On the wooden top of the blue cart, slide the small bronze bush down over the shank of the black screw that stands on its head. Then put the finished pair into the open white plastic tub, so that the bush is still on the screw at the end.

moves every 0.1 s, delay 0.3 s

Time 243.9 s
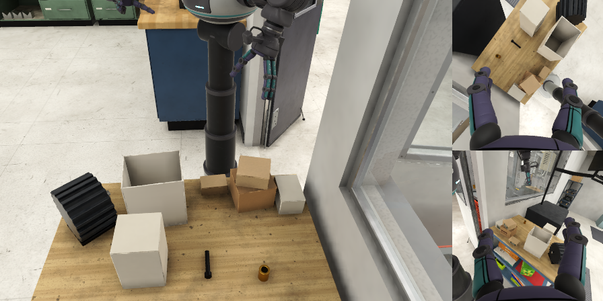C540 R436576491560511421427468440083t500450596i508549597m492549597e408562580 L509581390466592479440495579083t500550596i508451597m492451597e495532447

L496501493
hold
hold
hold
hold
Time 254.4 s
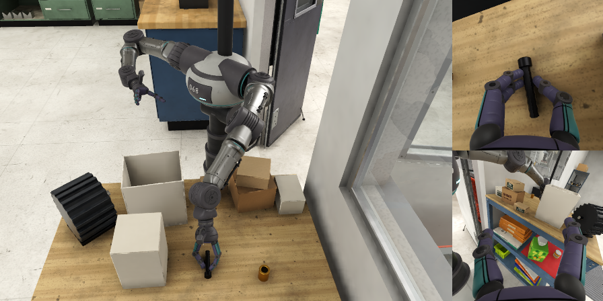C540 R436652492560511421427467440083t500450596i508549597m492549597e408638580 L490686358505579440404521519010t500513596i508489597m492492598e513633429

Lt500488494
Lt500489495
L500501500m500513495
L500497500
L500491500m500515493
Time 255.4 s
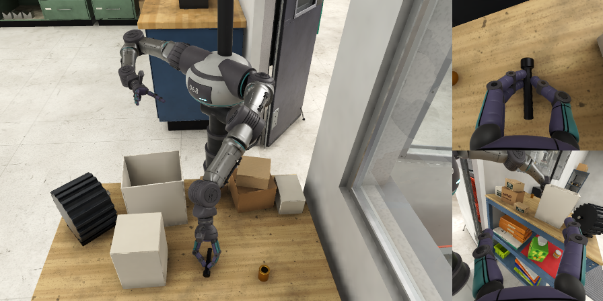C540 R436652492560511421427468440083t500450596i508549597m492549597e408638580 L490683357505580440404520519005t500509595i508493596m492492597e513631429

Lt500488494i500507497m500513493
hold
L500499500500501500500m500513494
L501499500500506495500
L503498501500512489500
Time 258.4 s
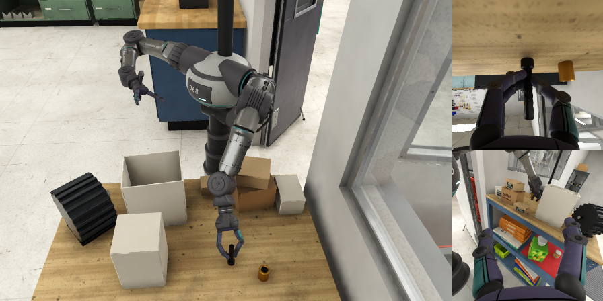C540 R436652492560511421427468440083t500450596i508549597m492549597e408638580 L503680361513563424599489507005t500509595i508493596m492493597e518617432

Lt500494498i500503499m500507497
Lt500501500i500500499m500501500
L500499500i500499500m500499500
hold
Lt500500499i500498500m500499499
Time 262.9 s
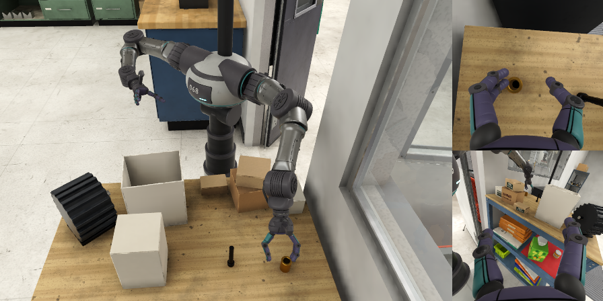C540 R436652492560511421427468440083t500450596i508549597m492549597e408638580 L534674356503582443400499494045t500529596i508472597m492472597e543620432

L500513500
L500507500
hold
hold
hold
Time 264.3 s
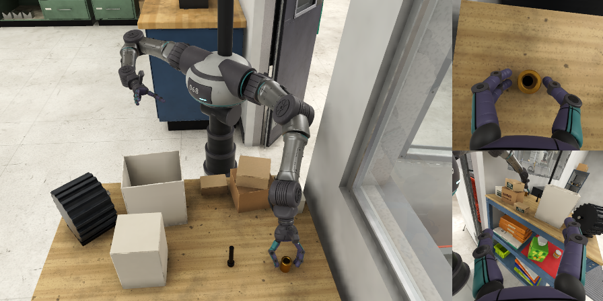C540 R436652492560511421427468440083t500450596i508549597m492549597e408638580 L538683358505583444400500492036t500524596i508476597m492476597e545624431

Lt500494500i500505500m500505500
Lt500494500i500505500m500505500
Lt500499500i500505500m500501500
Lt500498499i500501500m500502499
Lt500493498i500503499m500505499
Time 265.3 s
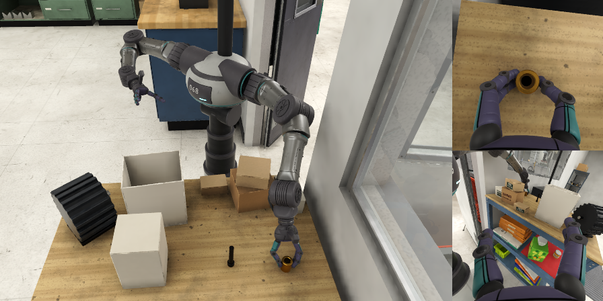C540 R436652492560511421427468440083t500450596i508549597m492549597e408638580 L538683358505583444400500492020t500516596i508485597m492483597e545624431

L467464502501515500500
L458468503501517500500
L453474503501517500500
L451478503502516500500
L453483503502515500500
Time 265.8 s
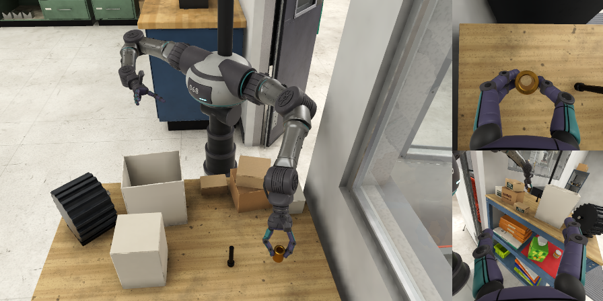C540 R436652492560511421427468440083t500450596i508549597m492549597e408638580 L527668358496583445400500508019t500515596i508485597m492484597e544617433

L466494502501512500500
L480504501500508500500
L492506501500504500500
hold
hold
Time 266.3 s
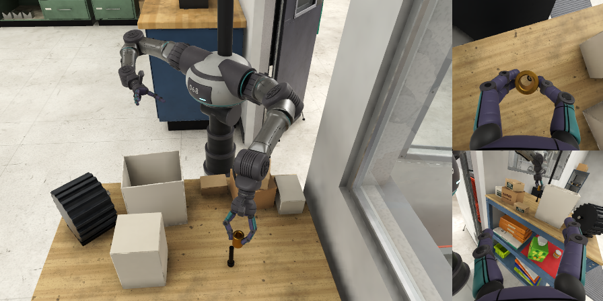C540 R436652492560511421427468440083t500450596i508549597m492549597e408638580 L505661360482585450406500533019t500515596i508485597m492484597e536617431

hold
L500504500501500499500
L499509499
L499513499
L500516500
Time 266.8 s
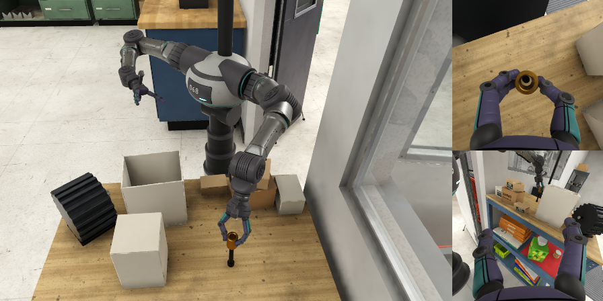C540 R436652492560511421427468440083t500450596i508549597m492549597e408638580 L504663360482585451407500536019t500515596i508485597m492484597e535617431

L501519501
L500521500
L500522500
L500521500
L500516500
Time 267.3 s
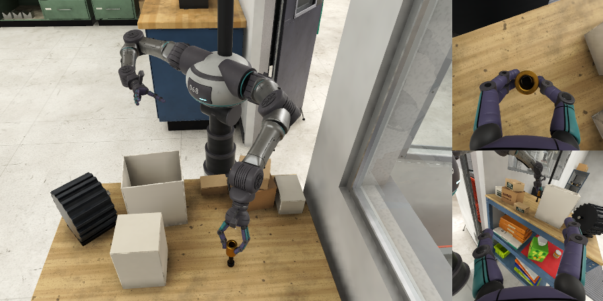C540 R436652492560511421427468440083t500450596i508549597m492549597e408638580 L504671360482585451407500536019t500515596i508485597m492484597e534620430

L500510500
L500505501
Le498498500
hold
hold
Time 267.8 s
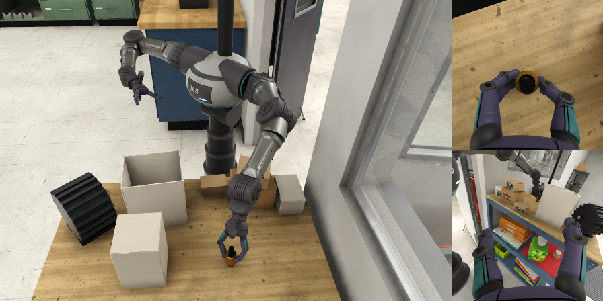C540 R436652492560511421427468440083t500450596i508549597m492549597e408638580 L503680360482585451407500536019t500515596i508485597m492484597e533625429

Lt500491497i500507498m500508498
Lt500497499i500502499m500503499
Lt500501500i500499500m500499500
hold
Lt500501500i500499500m500499500
Li500499500m500499500
Lt500503500i500497500m500497500
Lt500506500i500495500m500495500
Lt500505500i500496500m500497500
hold
L500498500
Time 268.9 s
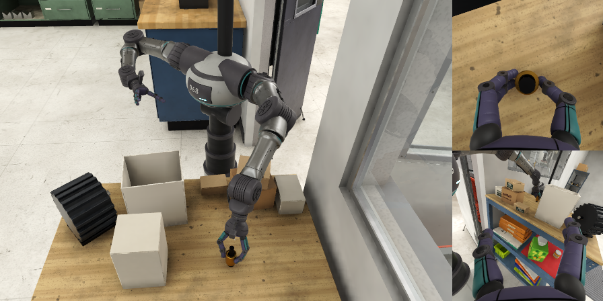C540 R436652492560511421427468440083t500450596i508549597m492549597e408638580 L503680360482585451407500536024t500518596i508483597m492481597e533624429

L501492500501500500500
L501486501
L502484501502501500500
L502484501
L501490501
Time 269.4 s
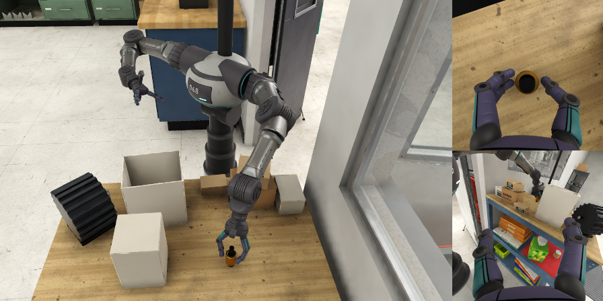C540 R436652492560511421427468440083t500450596i508549597m492549597e408638580 L504679360482586452407500536032t500522596i508479597m492478597e533624429

hold
hold
hold
Lt500496500i500503500m500504500
Lt500494500i500505500m500506500
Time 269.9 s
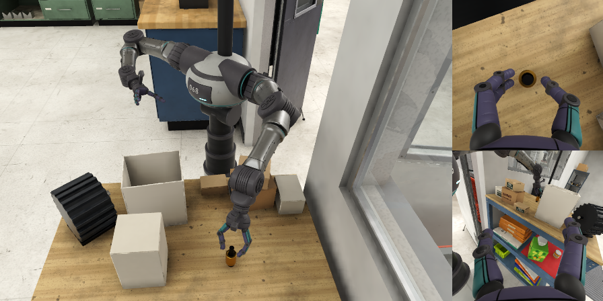C540 R436652492560511421427468440083t500450596i508549597m492549597e408638580 L504673361481587453407500536032t500522596i508479597m492478597e534621430

hold
Lt500494499i500505500m500506499
Lt500494500i500505500m500506500
Lt500494500i500505500m500506500
Lt500495500i500505500m500505500
Lt500494500i500505500m500506500
Lt500494500i500505500m500506500
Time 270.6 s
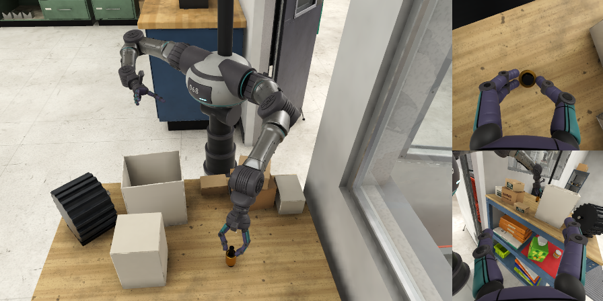C540 R436652492560511421427468440083t500450596i508549597m492549597e408638580 L504673361481587453407500536016t500513596i508486597m492487597e534621430

Lt500494500i500505500m500505500
Lt500497499i500501500m500502499
Lt500493496i500504498m500505497
Lt500489494i500507496m500508496
Lt500488494i500509496m500509496
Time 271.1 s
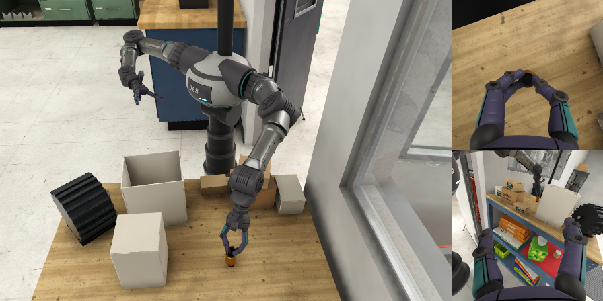C540 R436652492560511421427468440083t500450596i508549597m492549597e408638580 L504673361481587453407500536006t500509597i508491597m492492598e534621430

hold
hold
L500498500
L500496500
L500492500
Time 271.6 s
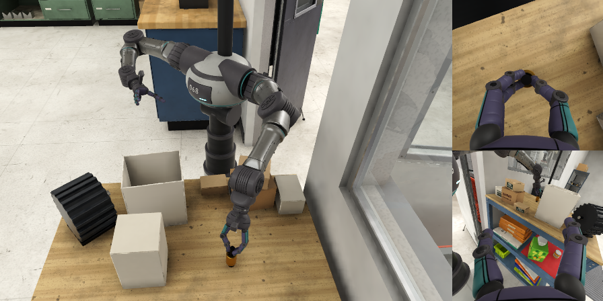C540 R436652492560511421427468440083t500450596i508549597m492549597e408638580 L504673361482587453407500536004t500508596i508491597m492492597e534621430

L500487500
L500483500
L500482500
L500486501
L500493501
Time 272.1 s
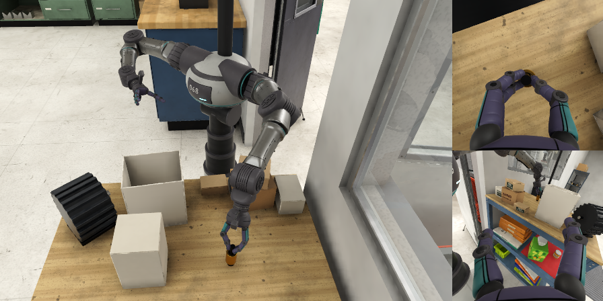C540 R436652492560511421427468440083t500450596i508549597m492549597e408638580 L504670361482587453407500536004t500508596i508491597m492492597e534620430

hold
L500499500
hold
L498492501500501499500
L496481503500504499500
L493467505500506500500
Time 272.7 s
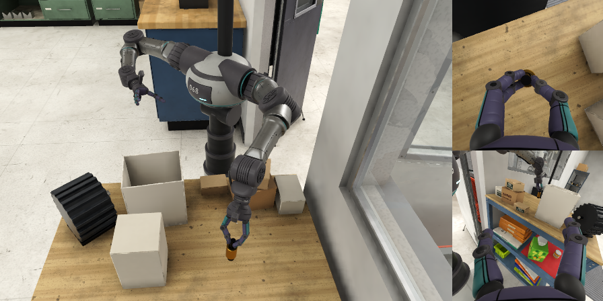C540 R436652492560511421427468440083t500450596i508549597m492549597e408638580 L504665361481587453407500536004t500507596i508491597m492492597e535618431

L491456506500508500500
L487451508500509499500
L483451511500510499500
L477456515500511499500
L469464520500511499500
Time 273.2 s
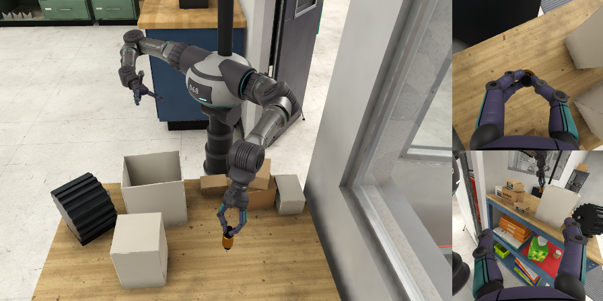C540 R436652492560511421427468440083t500450596i508549597m492549597e408638580 L501652362478587455410500544004t500507596i508491597m492492597e534614432

L462474524500510499500
L458483527500510500500e485485510
L456488528500510500500e484486510
L456490528500509499500
L456491528500509499500
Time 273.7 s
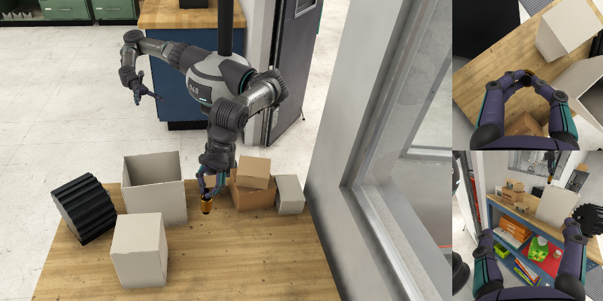C540 R436652492560511421427468440083t500450596i508549597m492549597e408638580 L485631373471587460421502561004t500507596i508491597m492492597e525605437

L456492528500509500500
L456491528500509500500
L456490527500509499500
L462494524500508499500
L473500518500507500500
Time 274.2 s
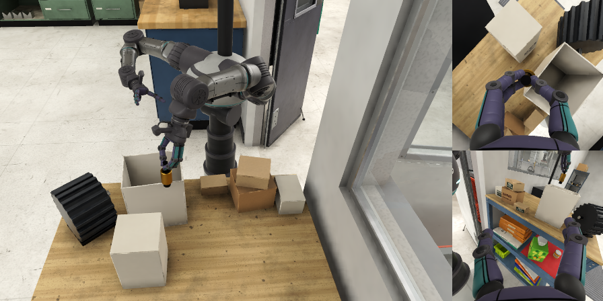C540 R436652492560511421427468440083t500450596i508549597m492549597e408638580 L462626388466587466433503574004t500507596i508491597m492492597e513601441

L485502510500505500500
L494501504
L499500501500501500500
hold
hold
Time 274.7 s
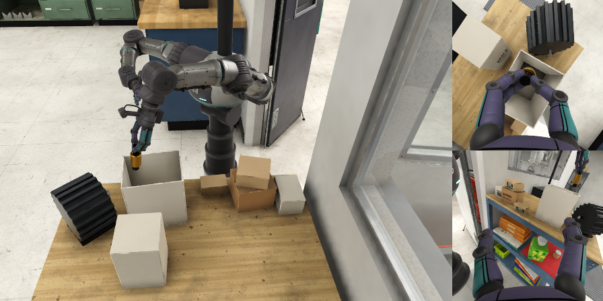C540 R436652492560511421427468440083t500450596i508549597m492549597e408638580 L447625398463588470442504582003t500507596i508491597m492493597e504603444

L504510501500504497500
L507521503501509493500
L509530503501510491500
L508535503500509492500
L505540502500506495500e507504494
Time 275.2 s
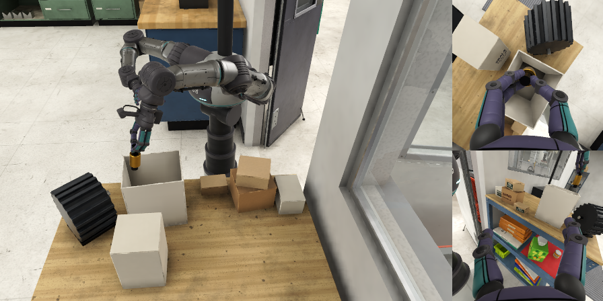C540 R436652492560511421427468440083t500450596i508549597m492549597e408638580 L447628398465589472446505584003t500507596i508491597m492493597e506603443

L502543501500503498500i500510496
L501544500
L501544500
L500542501
L500539501
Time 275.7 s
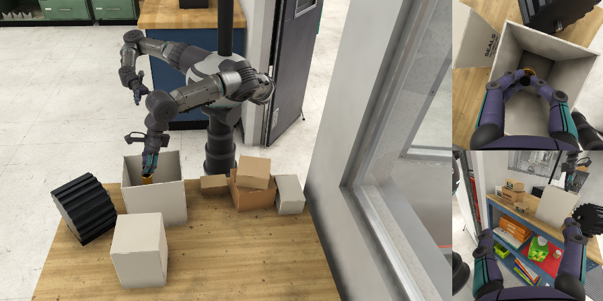C540 R436652492560511421427468440083t500450596i508549597m492549597e408638580 L450649399470592476457510590003t500507596i508491597m492493597e510606439

L500530501
L501521500
L501513500
L500509500
L500504500
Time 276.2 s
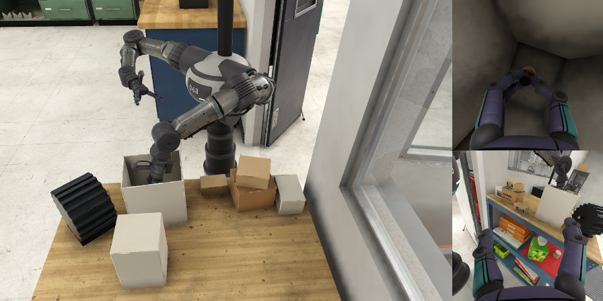C540 R436652492560511421427468440083t500450596i508549597m492549597e408638580 L450668399470592476457510590003t500507596i508491597m492493597e509612436

hold
hold
hold
Lt500495498i500505498m500504499
Lt500501500i500501500m500501500
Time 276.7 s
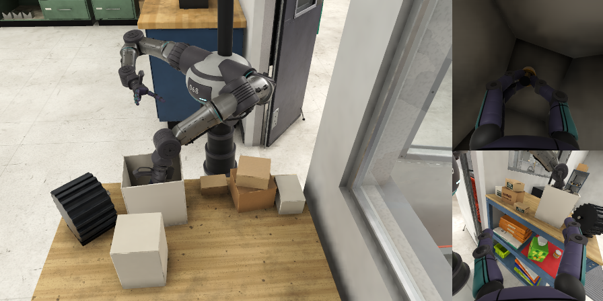C540 R436652492560511421427467440083t500450596i508549597m492549597e408638580 L450672399470592476457510590003t500507596i508491597m492493596e508614436

Li500499500m500499500
hold
Lt500501500i500499500m500498500
L500498500i500499500m500498500
L500489501t500505500i500495500m500494500
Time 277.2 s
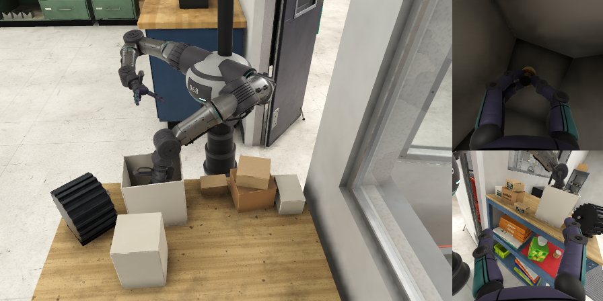C540 R436652492560511421427468440083t500450596i508549597m492549597e408638580 L450672399470592476457510590006t500509596i508490597m492493597e508614436

L500478501t500508499i500492499m500491500
L500466500t500509499i500492499m500491500e502485507
L500458500t500506500i500495500
L500452500i500499500
L501449500
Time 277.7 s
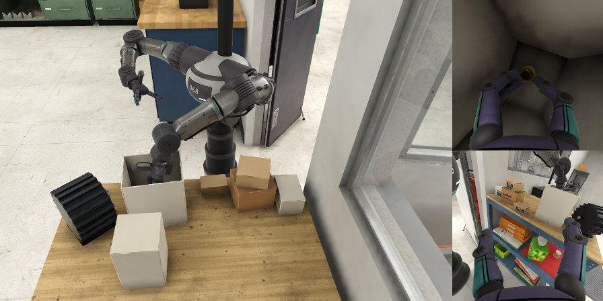C540 R436652492560511421427467440083t500450596i508549597m492549597e408638580 L450664399470592476457510590021t500516596i508483597m492485597e509610437

L503448503
L505449507
L511455514
L517462519
L518471519
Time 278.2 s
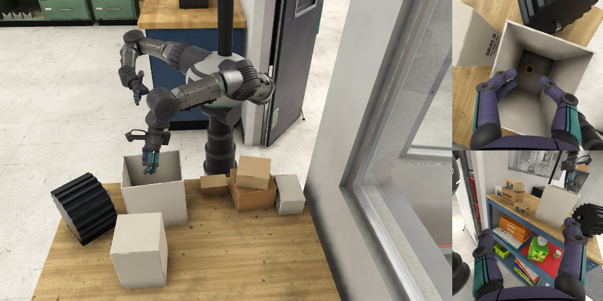C540 R436652492560511421427468440083t500450596i508549597m492549597e408638580 L451640400470592476457510590026t500519596i508482597m492482597e510604441

L514480516
L507490509
hold
hold
L500500500
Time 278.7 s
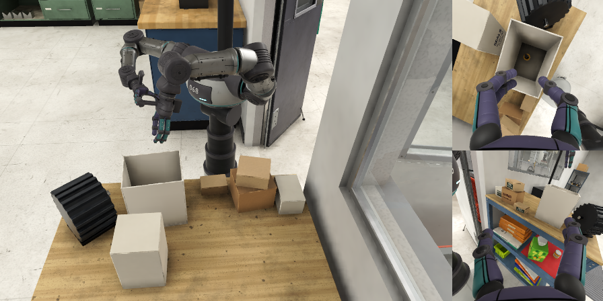C540 R436652492560511421427468440083t500450596i508549597m492549597e408638580 L458624408470592476457510590026t500519596i508482597m492482597e519594446

hold
hold
hold
hold
hold
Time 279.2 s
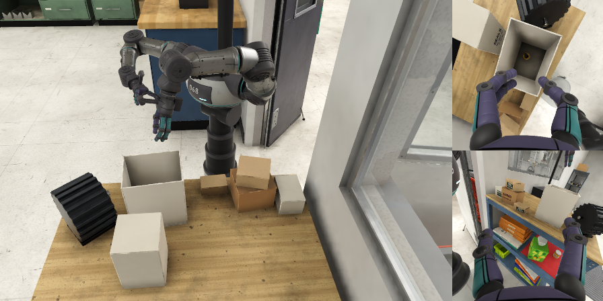C540 R436652492560511421427468440083t500450596i508549597m492549597e408638580 L458624409470592476457510590026t500519596i508482597m492482597e519594446

hold
hold
hold
hold
hold
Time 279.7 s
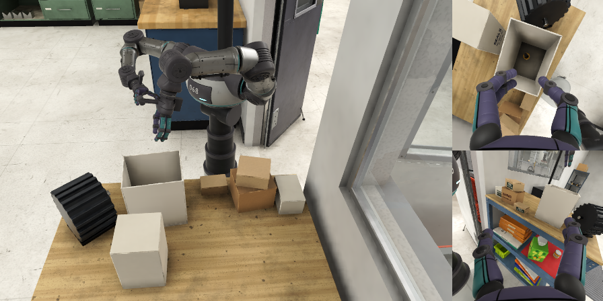C540 R436652492560511421427468440083t500450596i508549597m492549597e408638580 L458624408470592476457510590026t500519596i508482597m492482597e519594446

done
